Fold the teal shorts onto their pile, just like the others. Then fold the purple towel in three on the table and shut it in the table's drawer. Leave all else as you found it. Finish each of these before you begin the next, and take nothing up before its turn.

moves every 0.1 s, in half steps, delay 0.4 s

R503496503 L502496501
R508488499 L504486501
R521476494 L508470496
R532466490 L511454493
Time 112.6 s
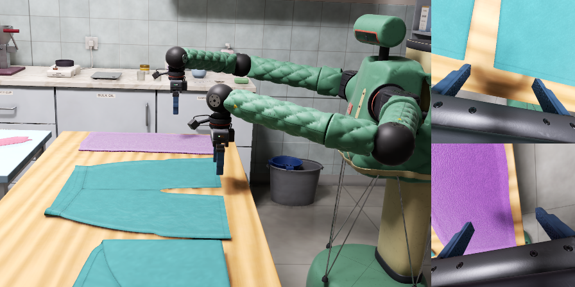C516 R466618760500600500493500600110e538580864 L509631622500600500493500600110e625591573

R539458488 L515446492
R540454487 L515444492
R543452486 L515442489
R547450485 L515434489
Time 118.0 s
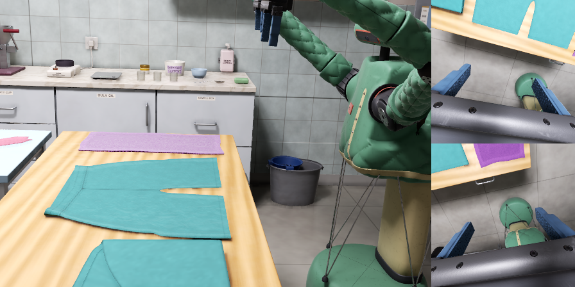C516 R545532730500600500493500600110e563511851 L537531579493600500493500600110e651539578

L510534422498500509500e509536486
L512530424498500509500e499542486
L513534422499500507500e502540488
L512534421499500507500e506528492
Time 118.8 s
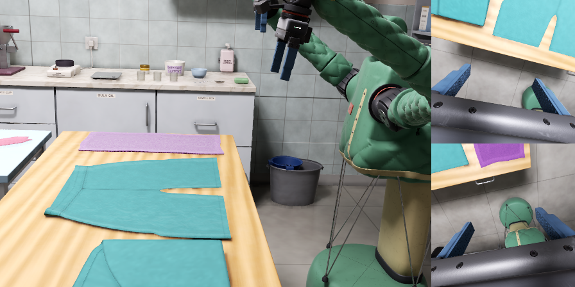C516 R545532730500600500493500600110e563511851 L541547546481598499493500600110e658557570

L512530427498500509500
L511528431498500509500
L510528435499500507500e494502500
L510526438499500507500
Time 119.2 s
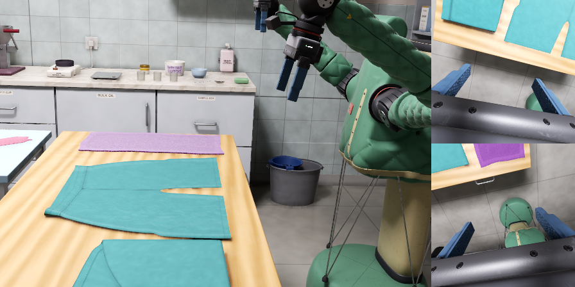C516 R545532730500600500493500600110e563511851 L543555528475597498492500600110e661563568

L511522441499500507500
L509522445498500506500
L507520451498498506500
L509518455499498504500
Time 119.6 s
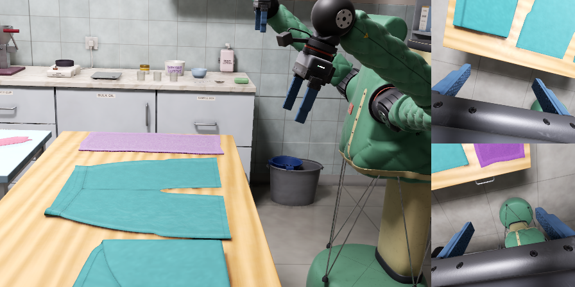C516 R545532730500600500493500600110e563511851 L545563512469595498493499600110e662567567

L508514460499500504500
L506510471499500504500
hold
hold
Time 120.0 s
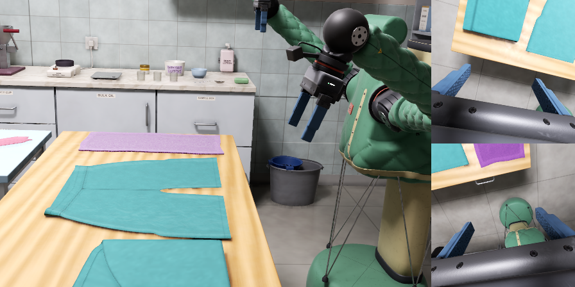C516 R545532730500600500493500600110e563511851 L547569499465594498493500600110e661568567

hold
hold
hold
L500496503
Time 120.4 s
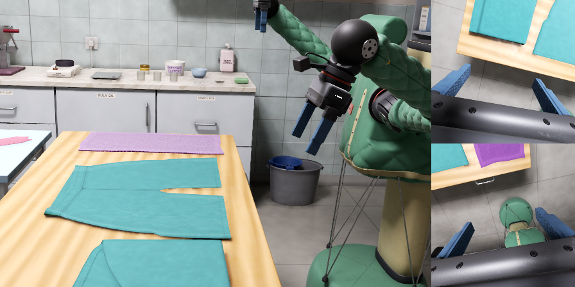C516 R545532730500600500493500600110e563511851 L548572492463593497492500600110e660569567

hold
hold
hold
hold
R503498503 L503498503e490488502
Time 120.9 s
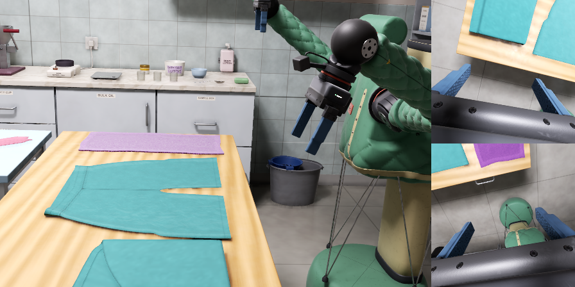C516 R545532730500600500493500600110e563511851 L547572492463593497492500600110e660569567

Le493486502
Re489494491 Le493486502
Re489494491 Le493486499
Re486490491 Le494484500
Re485486493 Le496482499
Re485484493 Le497478497
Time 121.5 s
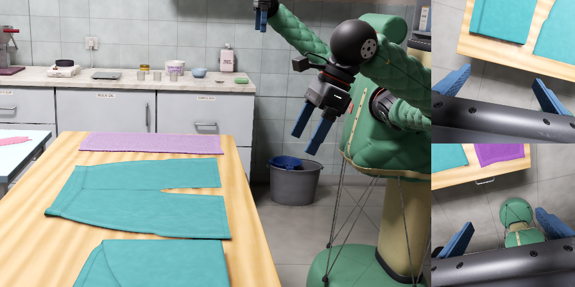C516 R545532730500600500493500600110e563510852 L547572492463593497492500600110e661568567

R503500503e484484494 Le498476499
Re482482493 Le498476499
Re482478493 Le498472499
Re482478493 Le498470499
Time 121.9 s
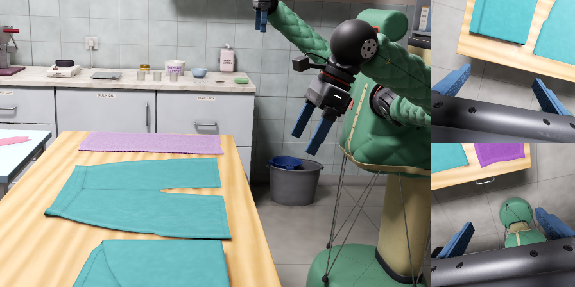C516 R545532730500600500493500600110e562507853 L547572492463593497492500600110e662566566

Re482480493 Le498470499
Re482480493 Le498470499
Re482478493 Le497468500
Re484478491 Le497466500
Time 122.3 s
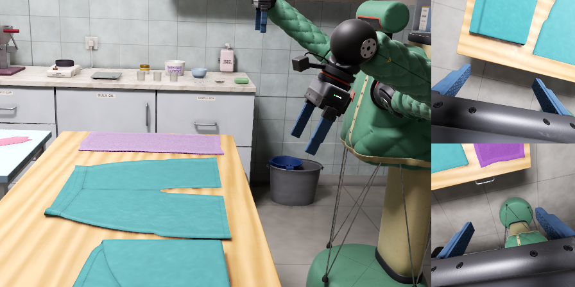C516 R545532730500600500493500600110e560502854 L547572492463593497492500600110e665562565

Re484478491 Le496466499
Re484480491 Le496466499
Re485482490 Le494464500
Re485484490 Le493468499
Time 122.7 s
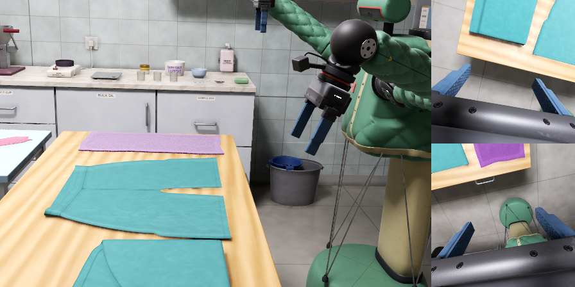C516 R545533730500600500493500600110e558496855 L547572492463593497492500600110e667557564

R503496503e486486488 Le492470501
Re486488488 Le490472499
R503496503e488492487 Le489474501
Re489494488
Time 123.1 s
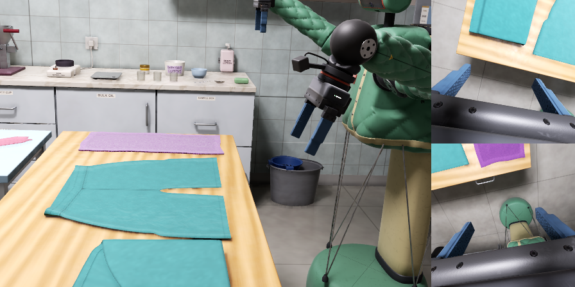C516 R545533730500600500493500600110e556491856 L547572492463593497492500600110e670551564

L503492503
hold
hold
hold
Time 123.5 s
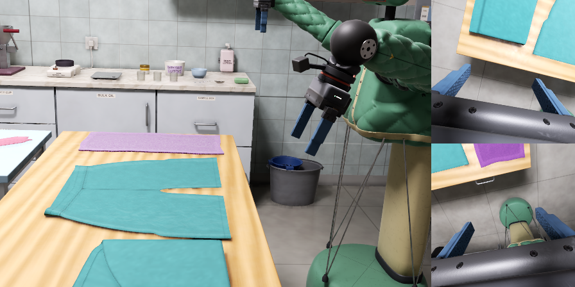C516 R545532730500600500493500600110e555487857 L547572492463593497492500600110e671548564

hold
R495500506 L500496521498502499500
R485506508499502502496 L498498540498502499496
R480508512500504500500 L496498549500504497500
R480508512500504500494 L496500551500504497495
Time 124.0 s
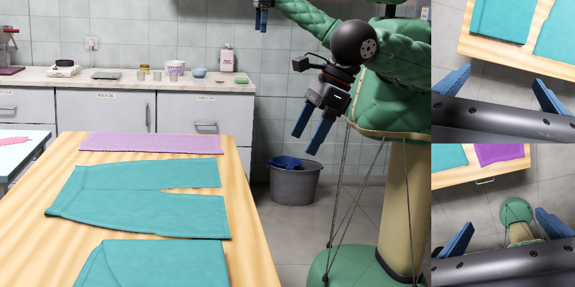C516 R545532730500600500493500600110e555487857 L547572492463593497492500600110e671547564

R478510510500504500500 L495500553500504497500
R477512512500504500500 L496500557500504497500
R476512513500504500500 L494500563500504497500
R474512512499504502496e491510495 L493500564500506497496
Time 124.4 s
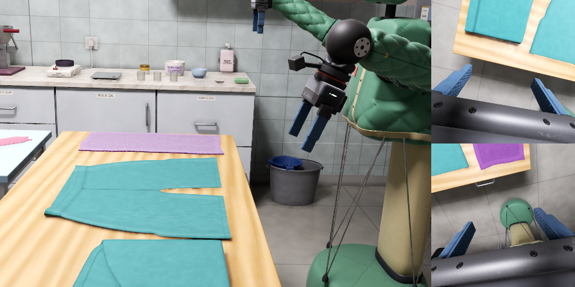C516 R542534731500600500494500600106e554488858 L546572499464593497494501600106e673549564

R471512512499506502500 L492500566501506496500
R472514515500506500500 L492500569501506496500
R470516514500504500500 L492502572500506497500
R468516513500504500496 L491502576500504497496
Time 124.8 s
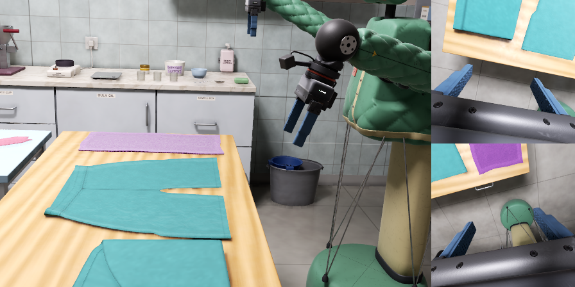C516 R537537733500600500497500600104e553491859 L545573510466594497497501600104e676552564

R467516514500506500500 L492502577501506496500
R466516516499506502500 L493502580500506494500
R465518517499506502500 L490502583500506494500
R465518517500506500496e489514491 L490502583501506496496
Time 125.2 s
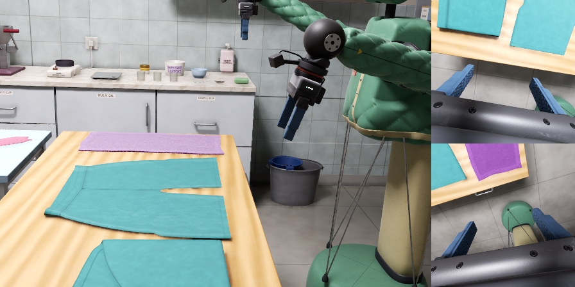C516 R530541736500600500501500600100e552493861 L542574525468595499501502600100e677553564

R465518517500506500500 L489504585501506496500
R466516516500506500500 L490504583498506496500
R463520516500506500500 L489502588498508496500
R460520516499506502496 L488502589501508496496
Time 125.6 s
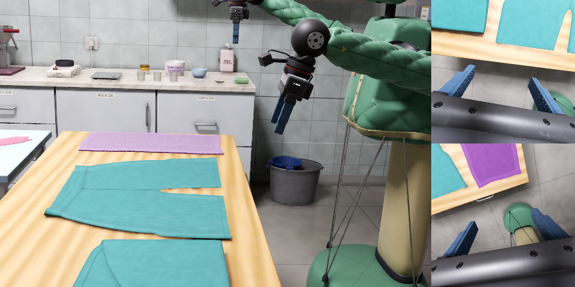C516 R522545739500600500505500600096e551497863 L540576542472596499505502600096e677553563

R459520518499506502500 L488502589501506496500
R460518519500506500500e489514488 L489502590500506494500
R462518517502508501500 L491504592500508494500
R463518516500508503496 L489504590500508494496e459464505
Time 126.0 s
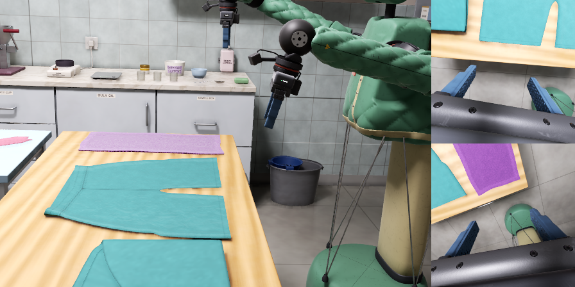C516 R513550742501600500510500600092e550500864 L537578560475597499510503599092e675551563

R460522516499506502500 L489504590500506494500e456462505
R459520518500506500500 L488500592500506497500e452462507
R462520517500506500500 L489504590501506496500
R463518516500506500496 L491502589500506494496
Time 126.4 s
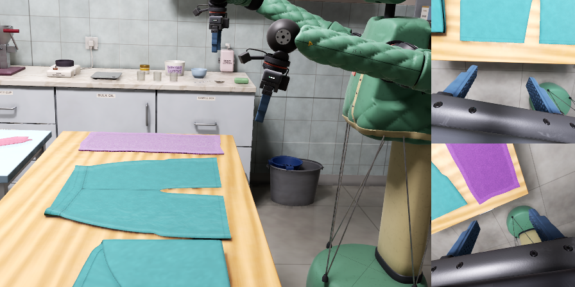C516 R504554745500600500515500599088e549502864 L534579579479598500515503599088e670548564

R460520516500506500500 L489502590500508494500
R460520516499506502500 L489504590501508496500e442460514
R462518517499506502500 L489504588500506497500e439458517
R465518517500506500496 L490502586498506496496e438460518
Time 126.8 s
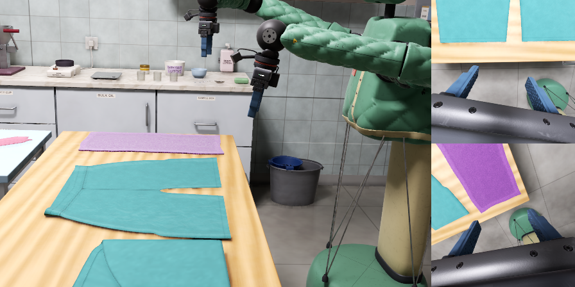C516 R495559748500600500520500598084e547506864 L531581598482598501519503598084e662541565

R463518516500508500500 L490502586500506494500e432460521
R462518515502508501500 L489502588500506494500
R462518517500506503500 L489502585501506496500
R465520517499506502496 L490504583500506497496
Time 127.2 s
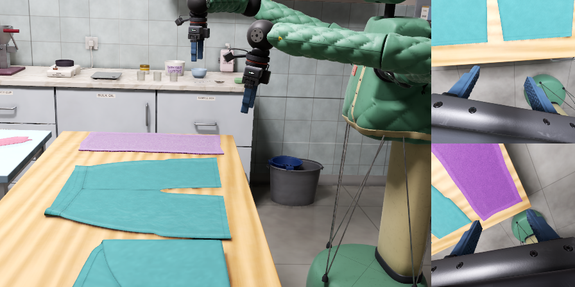C516 R486565751500600499524500597080e546509864 L528582617486599501524503597080e652533567

R465518517500506500500e487518478 L491504582498506496500e430464530
R467516514500504500500e487514476 L491500579500506497500e432462534
R467514514499506502500 L491500576501506496500
R470516514499506502496 L492502574501506496496
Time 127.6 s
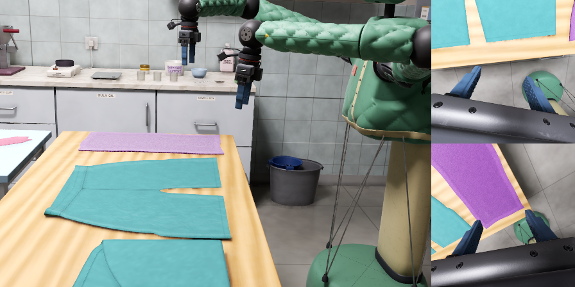C516 R477569754500600500529500596076e544513863 L525584636490599501529502596076e640526571

R468514513500504500500 L492502574500506497500
R470514514500504500500 L492502569498506496500e434476538
R473514514502506501500 L492502566e435476540
R473512514502506501496 L494502563500504497496e439482538
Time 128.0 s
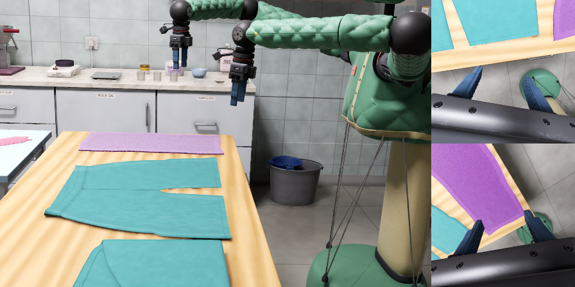C516 R469574757500600499533500594072e543515862 L523585652493600500533502594072e628519577

R475510511499504502500 L495500561500506497500e442486538
R477510512499504502500 L495500556500504497500e445488537
R478510510 L495500553500504497500e445492537
R479508509500504500496 L494500550500504497497e450492534
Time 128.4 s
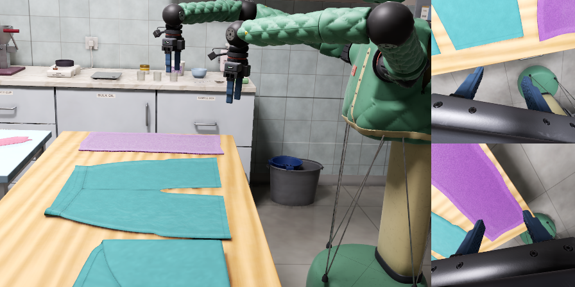C516 R462578760500600500537500593068e541518860 L520586667496600500537502593068e616514584

R482510509 L495502546e453494534
R485508508500502500500 L496500539501502498500
R492502506 L499498526
hold
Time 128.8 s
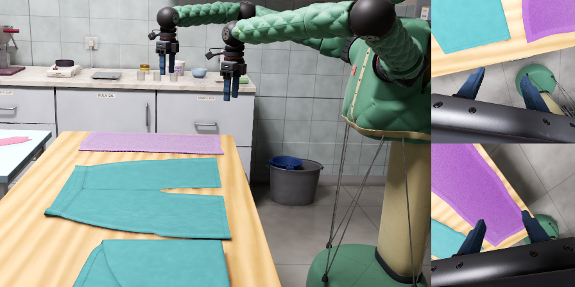C516 R456580762500600500539500592064e540520858 L518587680498600500540501592064e607510590

hold
hold
hold
hold
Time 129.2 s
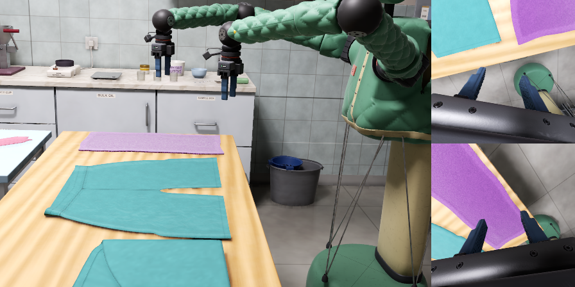C516 R452583763500600500541500591060e539521857 L517588688500600500542500591061e601508595

R500500503
R499498502 L500496500
hold
hold
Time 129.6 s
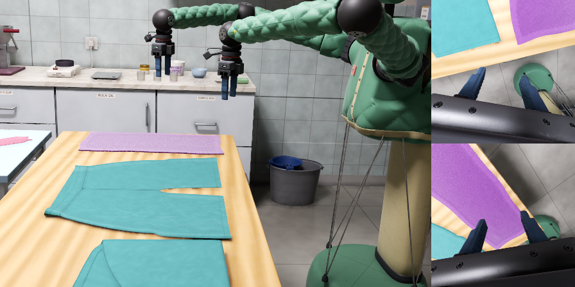C516 R452582763500600500541500591060e539521857 L517588687500600500542500591061e601509595

hold
hold
hold
B502501502
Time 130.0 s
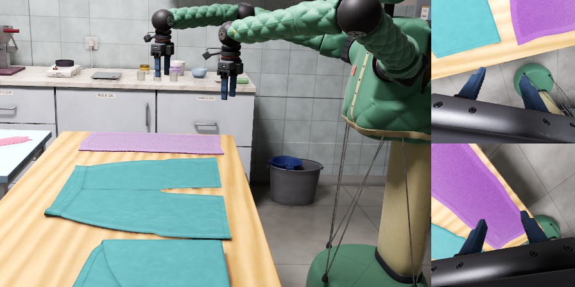C516 R452583763500600500541500591060e539522856 L517588687500600500542500591061e601509595

B504503504
B507504506
B509506507
B511507509
R503498503 B513509512
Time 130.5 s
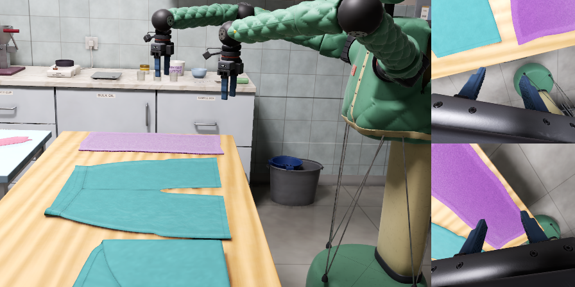C516 R451582762500600500541500591060e539522856 L517588686500600500541500591061e601509594

B515510514
L503496503 B517511515
B518512516
B520513518
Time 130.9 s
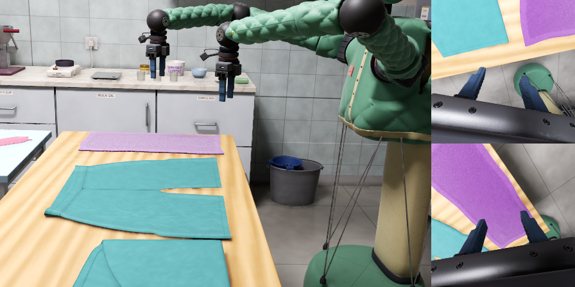C516 R447583753500600500538500592060e533522849 L515588679500600500539500592061e601509590

B522514520
B524516521
L502498501 B525517521
B526517523
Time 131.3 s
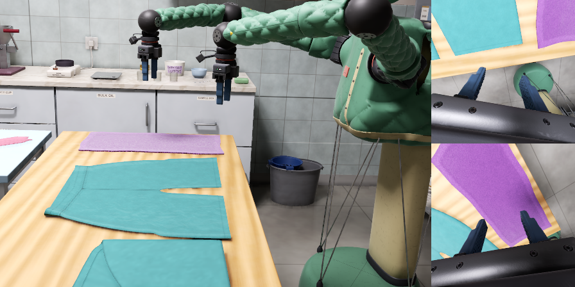C516 R441583736500600500534500594060e523522837 L512588665500600500535500594061e602509581

B527518525
B527518525
B528519525
B528519525
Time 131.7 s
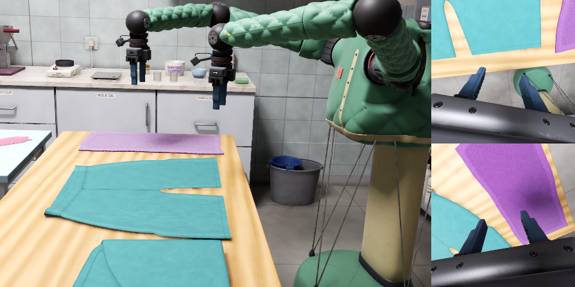C516 R433583712500600500528500596060e509522819 L508588647500600500529500596061e604509568

B529519526
B529519526
B529520526
B528519525
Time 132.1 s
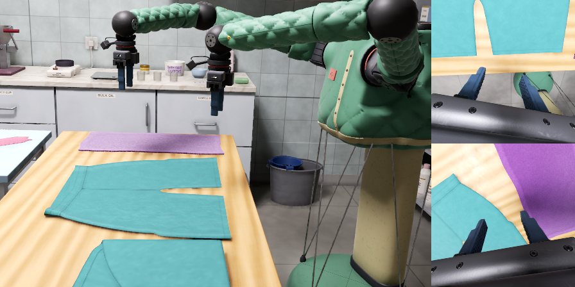C516 R426583684500600500521500598060e494522797 L506588624500600500521500598061e608509554

B528519525
B528518525
B527518525
B526518524
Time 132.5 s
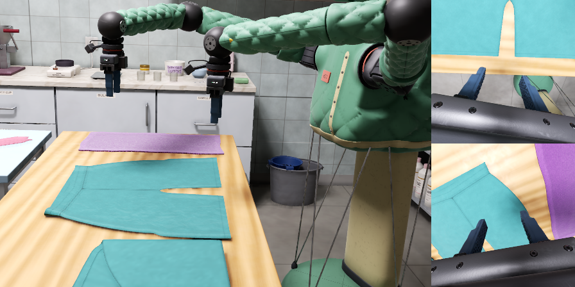C516 R421583654500600500513500599060e480522772 L506588601500600500513500599061e612509538

B525517522
B524516521
B522514520
B521513519
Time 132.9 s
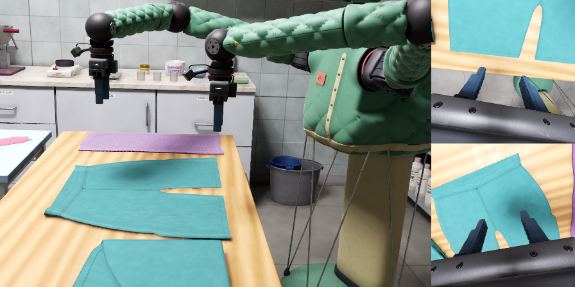C516 R419583629500600500506500600060e468522747 L507588581500600500507500600061e618509524

B520513518
B517512515
B515510514
B513508512
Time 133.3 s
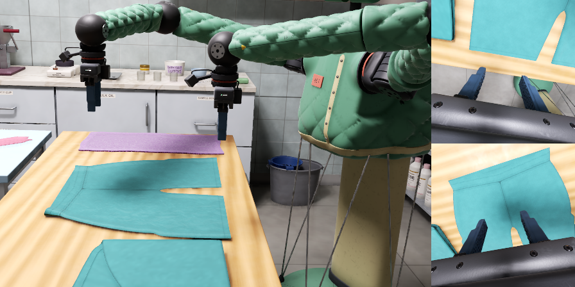C516 R419583601500600500499500600060e460522725 L510588560500600500500500600061e624509513

B512507510
B510507508
B507505506
B505503505
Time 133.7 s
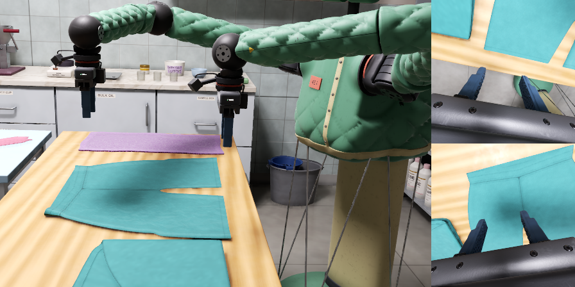C516 R419583583500600500494500600060e454522708 L512588546500600500495500600061e629509504

B503502503
hold
hold
hold
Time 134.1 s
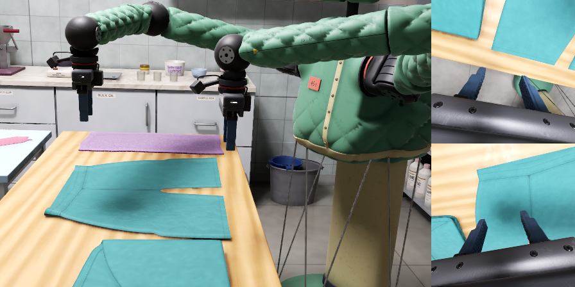C516 R420583575500600500492500600060e452522700 L513588540500600500493500600061e631508500

hold
hold
R496516499 L499516502
R490536497500500500497 L499532502500500500497
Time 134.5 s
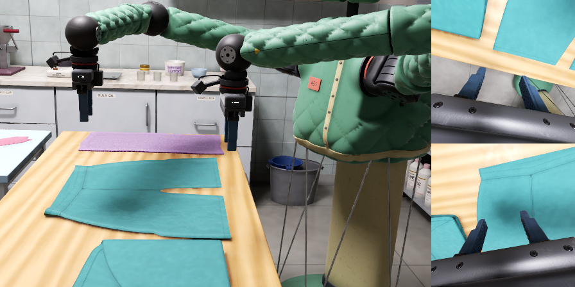C516 R420583574500600500492500600060e451522698 L514588539500600500492500600061e632508499

R485552493 L497546503
R482562490e501544462 L496554502e470526496
R479568490500502500500e502546460 L496560502e469524497
R478570489e502552457 L497566500500502500500e466528497
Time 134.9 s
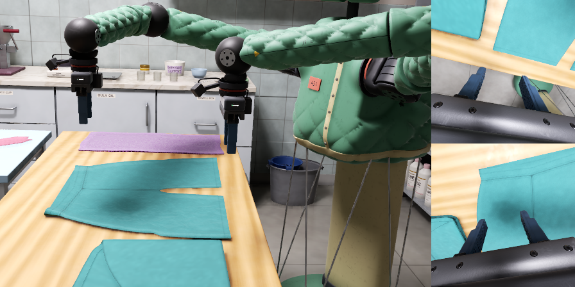C516 R419585573500600500492500600060e451523697 L514591539500600500492500600061e631509498

R478576489e505556457 L499570502
R478578486499500502497 L496570502499502502496
R476580488499502502500 L496572502
R475582487 L496574502e460538498
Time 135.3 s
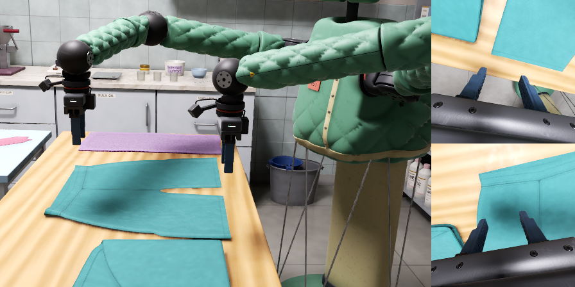C516 R415600570501600500493500600057e451529693 L513604539500600500493500600058e628513497

R478578486 L496570502500500500500e459536499
R479574488 L496566502e462536499
R479568490 L497564500e463534500
R482560490499502502497 L497554500500500500497e465532502
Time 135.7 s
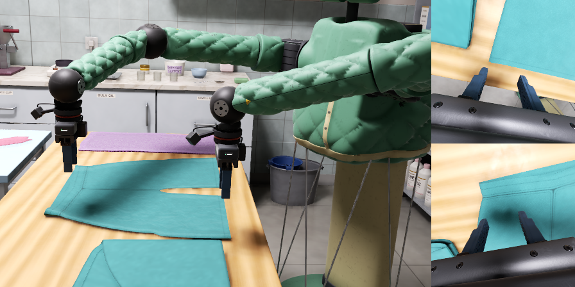C516 R409618567501600500493500600054e451540687 L512620538500600500494500600054e624520496

R485552493 L497546503e472534500
R490542494 L497538503e480544496
R493522499 L500522503e484538497
R499504502 Le487520500
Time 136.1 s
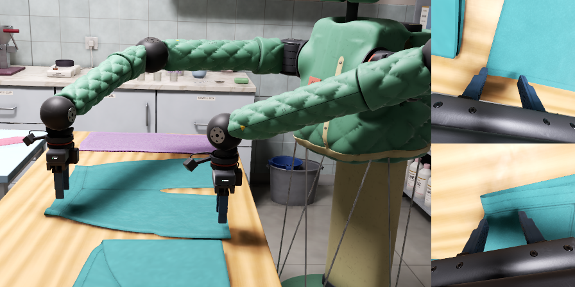C516 R405634564501600500494500600054e453550680 L510635538500600500494500600054e618526496

hold
hold
R500496503
hold
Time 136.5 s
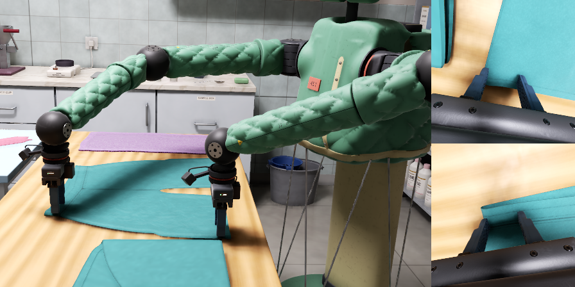C516 R402642562500600500494500600051e454556676 L510642538500600500494500600051e616532495

hold
hold
hold
hold
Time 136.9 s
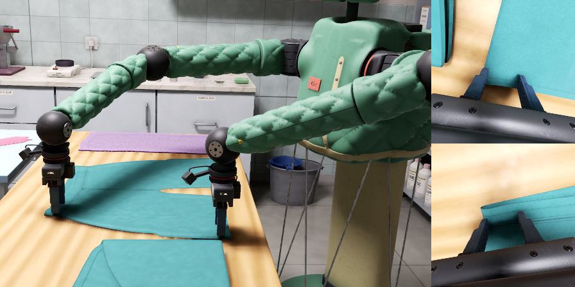C516 R402642562500600500494500600051e454556676 L510642538500600500494500600051e616532495

hold
R502496501 L502496501
hold
R503496503
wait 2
R500500503 L502500501
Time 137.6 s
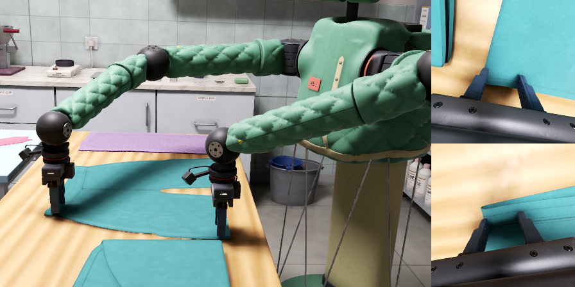C516 R402642562500600500494500600051e454556676 L510642538500600500494500600051e617532495

R500504503 L502506501
R500506503 L500508503
R502506504 L500506503
R503502503
hold
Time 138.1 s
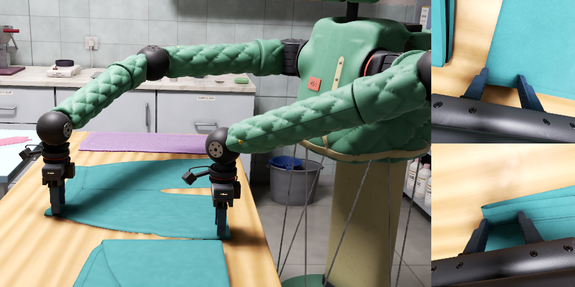C516 R402642562500600500494500600051e454557676 L510642538500600500494500600051e617533495

hold
hold
R500500503 L500500503
L500502503
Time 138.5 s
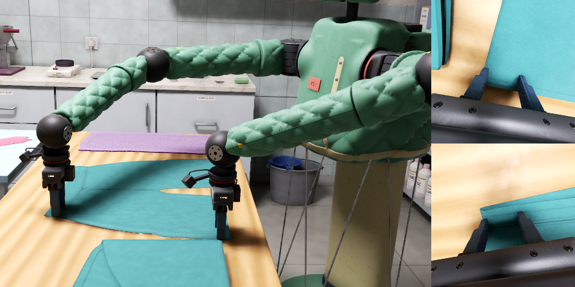C516 R402644562500600500494500600051e454558675 L510644538500600500494500600051e616534495

R502502504 L502502501
R502502504 L502502501
hold
hold
